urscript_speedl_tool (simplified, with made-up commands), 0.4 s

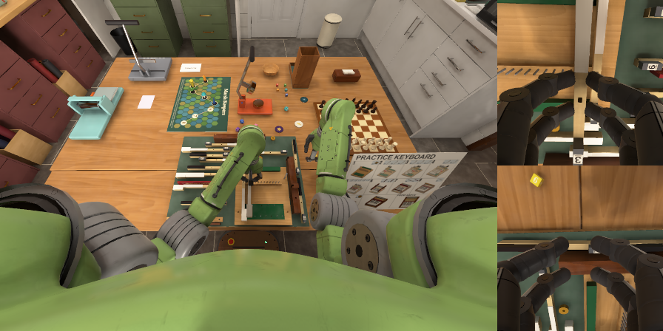R 278 638 379, 0 100 0, 0 0 -100, 21, tips 18 -18 146, 18 18 147, -18 18 147, -18 -18 147. L 3 646 276, -1 100 -1, -100 -1 0, 7, tips 18 12 146, 18 -11 146, -18 -12 146, -18 11 147. Base. Head 0 63. Camera 1571, 0 89 45, 100 0 0

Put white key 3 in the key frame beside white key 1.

right: speedl(in_tool([-0.001, 0.000, 0.000, 0.00, 0.00, 0.00]), a=5)
right: rq_move(212)
right: set_thumb([0.000, 0.000, 0.000])
right: set_index([0.000, 0.000, 0.000])
right: set_middle([0.000, 0.000, 0.000])
right: set_ring([0.000, 0.000, 0.000])
left: speedl(in_tool([-0.001, -0.002, 0.079, 0.00, 0.00, 0.00]), a=5)
left: rq_move(255)
left: set_thumb([0.000, 0.000, 0.000])
left: set_index([0.000, 0.000, 0.000])
left: set_middle([0.000, 0.000, 0.000])
left: set_ring([0.000, 0.000, 0.000])
set_base([0.000, 0.000, 0.000])
set_head([0.00, 0.00])
